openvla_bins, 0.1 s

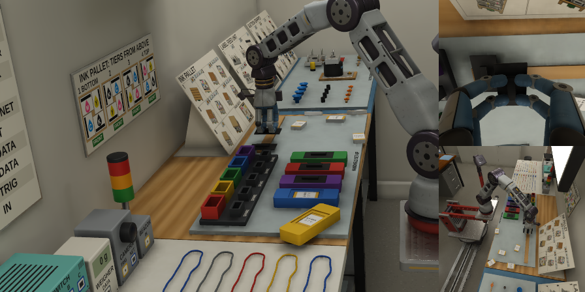R 158 -46 2051, 11 94 33, 26 -35 90, 10, tips 18 -14 130, 18 12 129, -18 13 130, -18 -13 130. Base. Camera 1506, -11 -94 -33

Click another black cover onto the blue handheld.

131 130 106 128 128 128 0 128 128 128 128 128 128 128 128 128 128 128 128 128 128 128
